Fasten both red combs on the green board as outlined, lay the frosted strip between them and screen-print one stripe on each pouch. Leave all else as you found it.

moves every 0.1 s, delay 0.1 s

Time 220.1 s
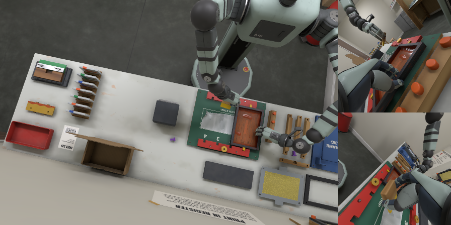C581 R574745304503600498595496470044t512510605i517567605m504567605r490558601e528646352 L619765267480597512587523456006t514471605i520451606m504454605r489457602e679687302

L501487501
L501487501
L500489501
L500493501
hold
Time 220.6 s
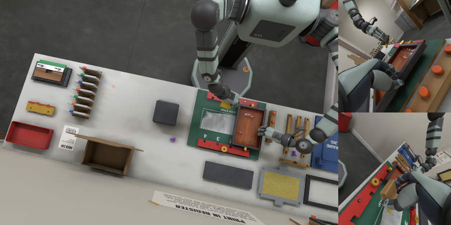C581 R574745304503600498595496470044t514510605i517567605m504567605r490558601e528646352 L619759267480597512587523456006t515471605i520451606m504454605r489457603e680683303

hold
Lt500472487i496518492
hold
hold
L494501502501499503500
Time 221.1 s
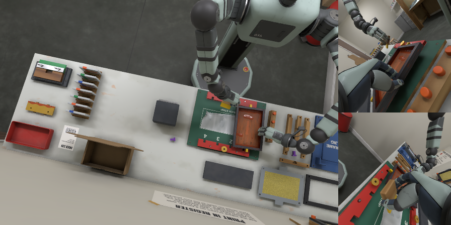C581 R574745304503600498595496470044t514510605i517567605m504567605r490558601e528646352 L619759267480597512587523456005t514470604i514450606m504454605r489458602e680683303

L488503503501498504500
L481503504
L476501506500500502500t498474488r501502499
L479503506500500503500
L486507505501500504500
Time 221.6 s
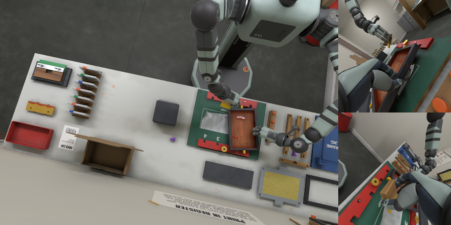C581 R574745304503600498595496470044t514510605i517567605m504567605r490558601e528646352 L611760268476596513587527458005t515469604i513450606m504454605r490459602e677686302

Rt501532491 L493508504501500504500t497474488
L497508502
L496505500t495474487i503520491
L493502500
L492500504t493475488i501520491m500506497
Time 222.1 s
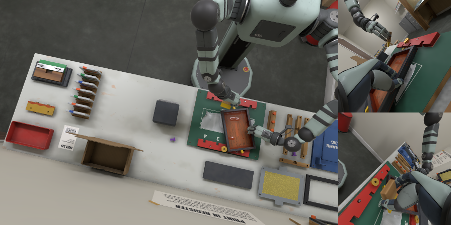C581 R574745304503600498595496470044t513510605i517567605m504567605r490558601e528646352 L607765269472595514585531459005t517469604i515449606m504455605r490461601e675691301

L492501508t489473487i496518492m500503499e499503500
L491501507
L491501503t487472487i497519492m500500499
L491500500t487474487i500520491m500502499
L492501500499501500500i499518492
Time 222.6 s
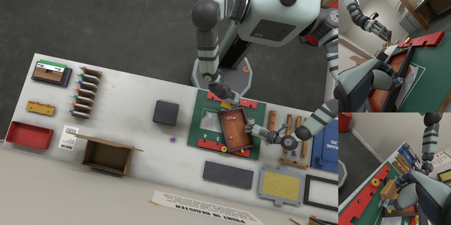C581 R574745305503600497595496470044t513510604i517567605m504567605r490558601e528646351 L604765271472595514586531459003t520469604i518449606m504458604r490461601e674692301

L496502502499501496500t484471486i494515494m500503499
L497503501498501493500
L496503500498501495500t484472486i496516493
hold
Li499518492m500502498
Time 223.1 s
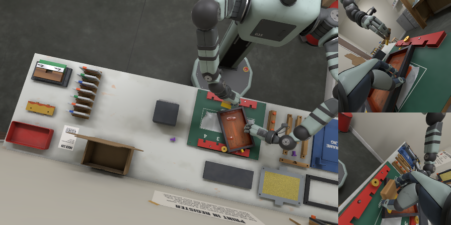C581 R575745305503600497595496470044t513510604i517567605m504567605r490558601e528646351 L603765271479597513588524458003t521470604i518450606m504459603r490461601e671689301

hold
hold
Li498517493m501503498
hold
hold
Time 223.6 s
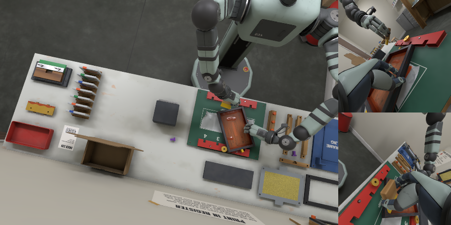C581 R574745304503600498595496470044t513510604i517567605m504567605r490558601e528646351 L603765271479597513588524458002t522470604i519450606m504459602r490461601e671689301

L496501500
L496500500
L495497500
L495492500
L496487500
L497485499
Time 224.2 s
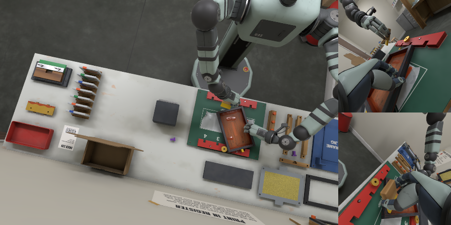C581 R574745304503600498595496470044t513510604i517567605m504567605r490558601e528646351 L603764271480597513588524458002t522469604i519450606m504459602r490461601e671688301

L497486499
L497487499
L497491499
L497495499
hold
